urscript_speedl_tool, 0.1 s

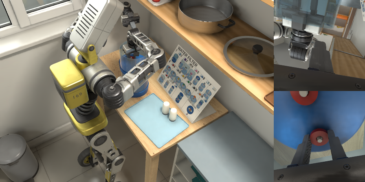R -35 1141 1272, -8 99 15, -88 0 -48, 32. L -14 1012 1384, 29 17 -94, 95 0 30, 0. Base. Camera 2134, 0 75 66, 100 0 0

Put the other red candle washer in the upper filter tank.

speedl(in_tool([0.001, -0.001, 0.008, 0.00, 0.00, 0.00]), a=5) # right
rq_move(255) # right
speedl(in_tool([0.000, 0.000, 0.000, 0.00, 0.00, 0.00]), a=5) # left
rq_move(255) # left
set_base([0.000, 0.000, 0.00])
